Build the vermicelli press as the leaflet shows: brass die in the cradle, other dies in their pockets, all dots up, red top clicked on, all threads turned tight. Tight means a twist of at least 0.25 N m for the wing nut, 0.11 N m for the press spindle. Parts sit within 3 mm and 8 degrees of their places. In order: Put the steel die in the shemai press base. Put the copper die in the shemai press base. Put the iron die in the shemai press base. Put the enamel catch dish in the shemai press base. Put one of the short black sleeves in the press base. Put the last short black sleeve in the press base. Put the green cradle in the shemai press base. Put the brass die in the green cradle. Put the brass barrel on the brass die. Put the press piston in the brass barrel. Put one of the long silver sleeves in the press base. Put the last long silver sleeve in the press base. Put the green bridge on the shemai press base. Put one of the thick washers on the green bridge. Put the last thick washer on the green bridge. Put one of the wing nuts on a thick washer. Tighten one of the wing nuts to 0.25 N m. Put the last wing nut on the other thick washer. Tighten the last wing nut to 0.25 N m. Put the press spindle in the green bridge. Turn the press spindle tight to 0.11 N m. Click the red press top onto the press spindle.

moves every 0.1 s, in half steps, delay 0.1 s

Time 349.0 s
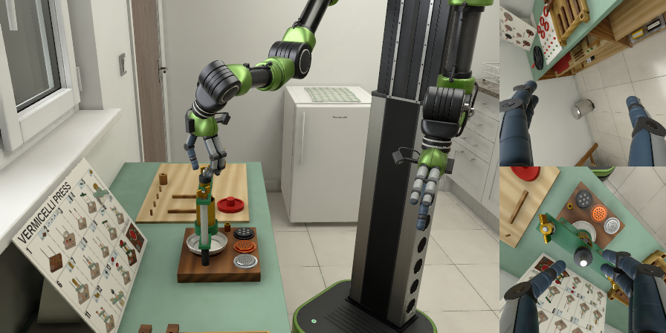C522 R473603508503600498575497434052t500466645i512536646m488534647e531545571 L592606455467570437533571562126t500575645i512426647m488426647e645574554

R510474556500478500500
R515504591
R521536613
R521556617500498500500
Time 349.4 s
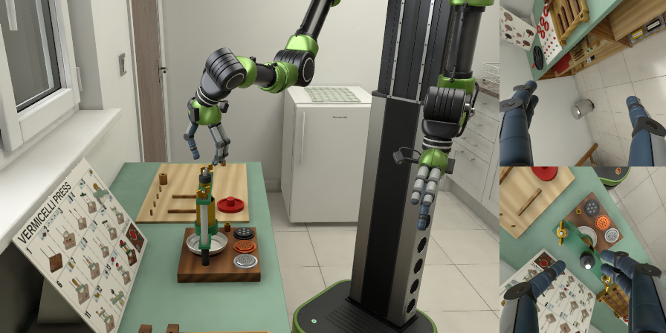C522 R475598515503600498584497446051t500466645i512534647m488534647e535553579 L593606454467570437533571562126t500575645i512426647m488426647e645574554

R520568615500498500500
R519574612500498500500
R520578610
R520578608500498500500
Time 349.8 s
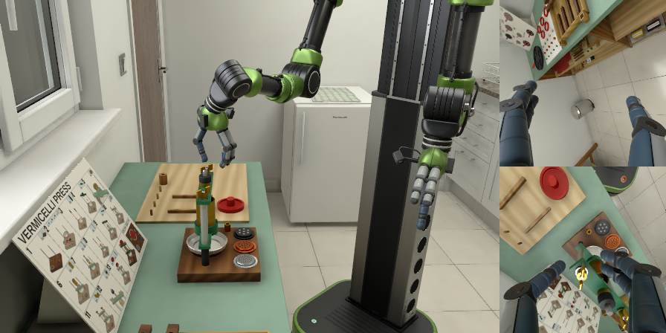C522 R478609535503600498585497447051t500466645i512534647m488534647e543564596 L593606455467570437533571562126t500575645i512426647m488426647e645574554

R520578608
R520578608500498500500
R521580606500496500500
R521582606
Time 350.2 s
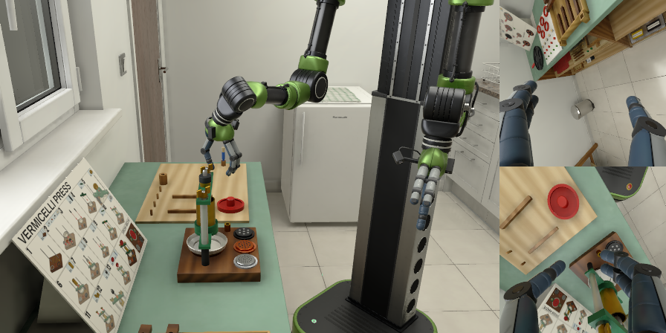C522 R482622553503600498585496448051t500466645i512534647m488534647e551571610 L592606455467570437533571562126t500575645i512426647m488426647e645574553

R521586601
R519590596502498501500
R515594582
R513592567
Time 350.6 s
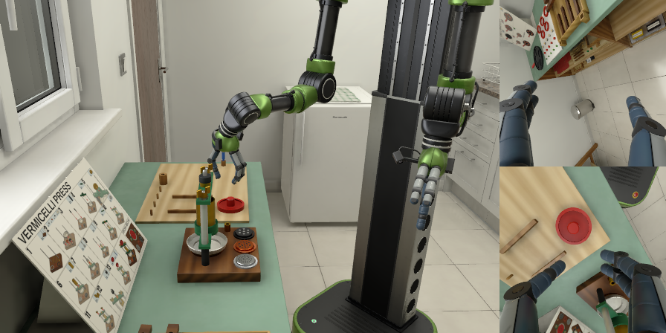C522 R485637570503600498586496450051t500466645i512534647m488534647e560574622 L592606455467570437533571562126t500575645i512426647m488426647e645574553

R509578544
R506558526
R503534511
hold
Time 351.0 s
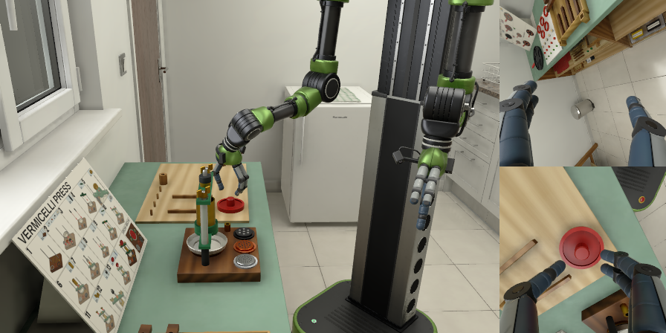C522 R486651579503600499587497450051t500466645i512534647m488534647e563574626 L592606455467570437533571562126t500575645i512426647m488426647e645574553

hold
hold
hold
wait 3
R501514503t500505500i500495500m500495500
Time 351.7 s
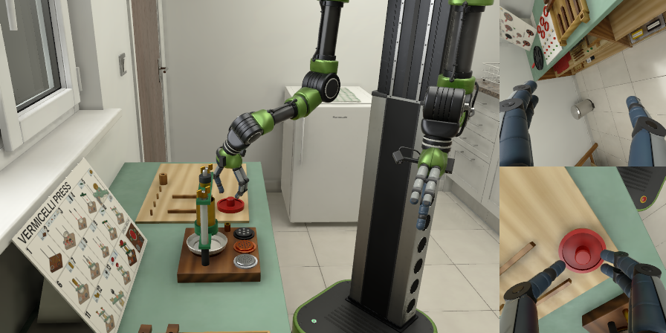C522 R486653579503600499586497450051t500466645i512534647m488534647e563574626 L592606455467570437533571562126t500575645i512426647m488426647e645574553

R502528504
R502538504t500505500i500495500m500495500
R501536503t500505500i500495500m500494500
R501526503500498500500t500505500i500495500m500494500
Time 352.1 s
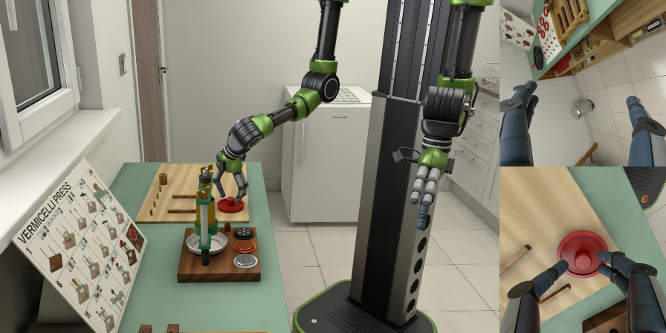C522 R487657580503600499586497450041t500471645i512529647m488529647e563574625 L592606455467570437533571562126t500575645i512426647m488426647e645574553

Rt500505500i500495500m500494500
Rt500505500i500495500m500494500
Rt500505500i500495500m500494500
Rt500505500i500495500m500494500
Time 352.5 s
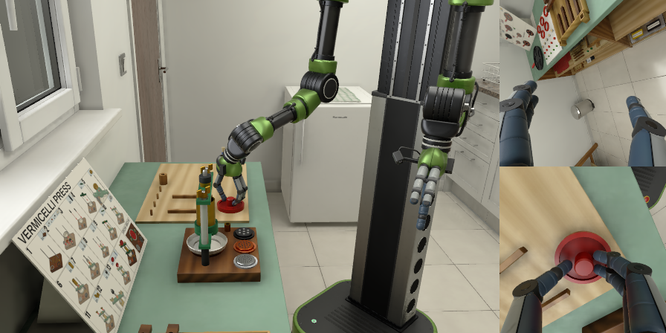C522 R487660580503600499587497451028t500477645i512523647m488522647e562574624 L592606455467570437533571562126t500575645i512426647m488426647e645574553

Rt500505500i500495500m500494500
Rt500499500i500495500m500499500
Rt500499500i500495500
Ri500494500
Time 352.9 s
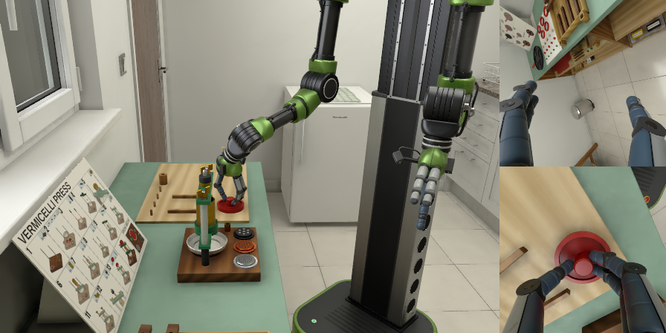C522 R487660580503600499587497451022t500479646i512518647m488519647e562574624 L592606455467570437533571562126t500575645i512426647m488426647e645574553

Rt500507498i500497499m500494498
Rt500516494i500492496m500488495
Rt500518493i500490495m500486495
R502498501t500519492i500487494m500485494
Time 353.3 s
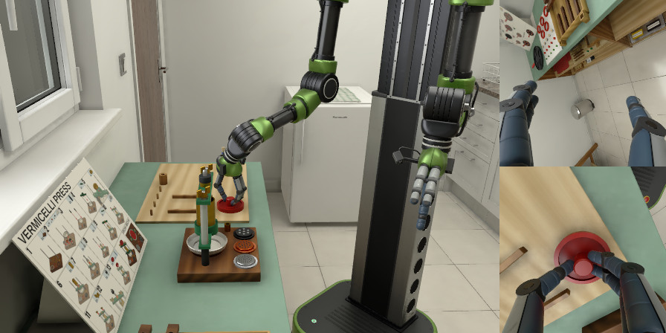C522 R487660580503600499587497451019t500481645i512516646m488517646e562574624 L592606455467570437533571562126t500575645i512426647m488426647e645574553

Rt500518493
Rt500517493i500487495m500484494
hold
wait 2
R502492501
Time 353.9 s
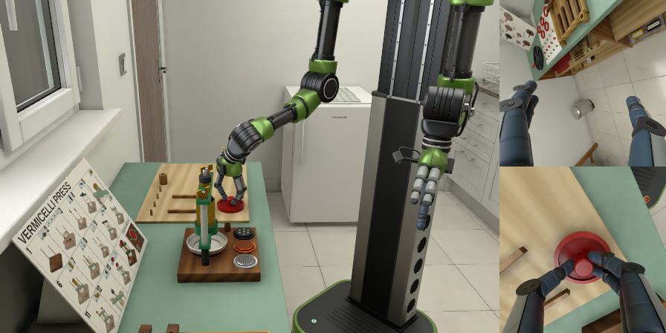C522 R487660580503600499587497451018t500481644i512516646m488517646e562574625 L592606455467570437533571562126t500575645i512426647m488426647e645574553

R501480498
R504462489500496500500
R509446473500492500500
R515426449500484500500
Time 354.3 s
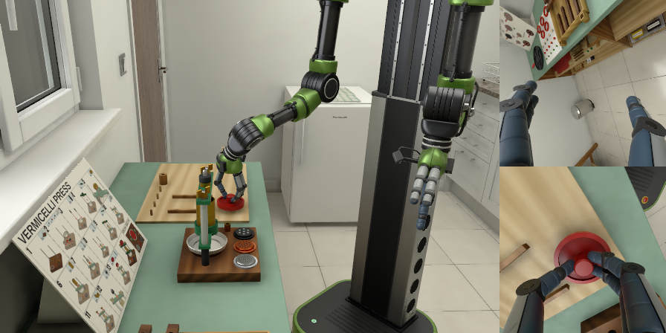C522 R487656579503600499587497452018t500481644i512516646m488517646e563574625 L592606455467570437533571562126t500575645i512426647m488426647e645574553

R520412428500478500500
R524404413498474499500
R526402405498474499500t500519492i500485494m500482493
R528404401498472499500t500522490i500483493m500480492
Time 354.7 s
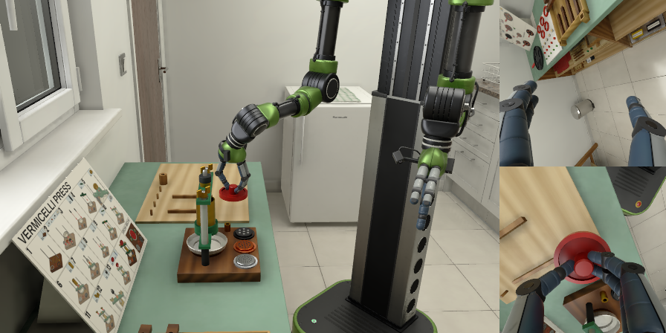C522 R490642566503600499593497463018t500481644i512516646m488517646e563574624 L592606455467570437533571562126t500575645i512426647m488426647e645574553

R527404400500472500500t500524489i500481492m500478491
R528406401500472500500
R528404398500472500500
R525404399499472497500t500518492i500486494m500482493
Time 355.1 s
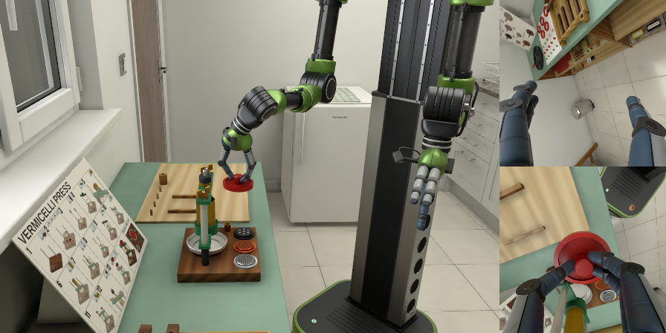C522 R494626549503600500598497479017t500482644i512515646m488517646e559573618 L592606455467570437533571562126t500575645i512426647m488426647e645574553

R520404399499472497500t500516494i500487495m500484494
R510404400499472497500
R499402401500472500500
R478402405500470500500
